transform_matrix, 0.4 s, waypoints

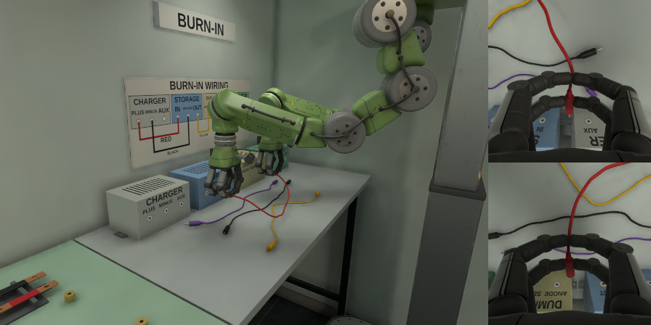R 415 95 85, 0 0 -100, -2 100 0, 0, tips 19 -8 131, 18 5 131, -18 11 129, -18 -12 129. L 413 353 86, 0 0 -100, -2 100 0, 0, tips 19 8 130, 18 -4 131, -18 -11 129, -18 12 129. Base. Camera -81 989 397, 54 -80 -25, -83 -56 1
right matrix: -1.000 -0.019 -0.003 0.415 -0.019 1.000 0.002 0.095 0.003 0.002 -1.000 0.085; gripper: 0.000; thumb: 0.019 -0.008 0.131; index: 0.018 0.005 0.131; middle: -0.018 0.011 0.129; ring: -0.018 -0.012 0.129
left matrix: -1.000 -0.021 0.004 0.413 -0.021 1.000 0.001 0.353 -0.004 0.001 -1.000 0.086; gripper: 0.000; thumb: 0.019 0.008 0.130; index: 0.018 -0.004 0.131; middle: -0.018 -0.011 0.129; ring: -0.018 0.012 0.129
base: 0.000 0.000 0.000

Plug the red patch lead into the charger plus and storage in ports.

right matrix: -1.000 -0.019 -0.002 0.415 -0.019 1.000 0.002 0.095 0.002 0.002 -1.000 0.085; thumb: 0.018 0.007 0.120; index: 0.018 -0.018 0.113; middle: -0.018 -0.010 0.114; ring: -0.018 0.010 0.115
left matrix: -1.000 -0.021 0.004 0.413 -0.021 1.000 0.000 0.353 -0.004 0.000 -1.000 0.086; thumb: 0.018 -0.006 0.119; index: 0.018 0.018 0.112; middle: -0.018 0.011 0.114; ring: -0.018 -0.010 0.115
base: 0.001 0.010 0.000
